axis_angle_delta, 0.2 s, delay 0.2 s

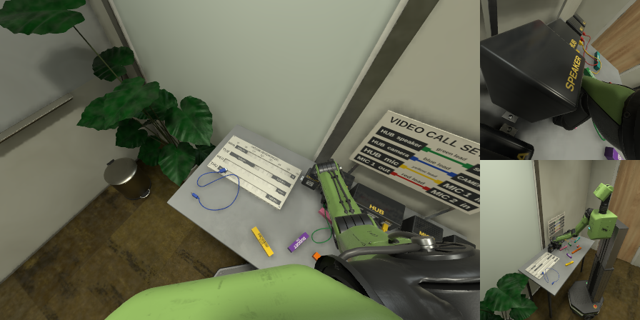R 373 -424 9, 6 15 -99, -71 -69 -15, 7, tips 15 35 124, 23 57 125, 7 56 125, -10 40 60. Base. Head -9 57. Camera 119 -11 845, 53 -8 -84, -15 -99 0

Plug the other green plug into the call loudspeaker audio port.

position: -1.4 1.2 3.4; rotation: -0.52 -0.85 0.03 10.0; gripper: 0.0; thumb: 0.1 1.2 -0.4; index: -0.1 -0.5 -0.2; middle: -0.1 -0.7 -0.3; ring: 0.0 0.1 -0.3
base: 0.0 0.0 0.0
head: 0.1 0.0
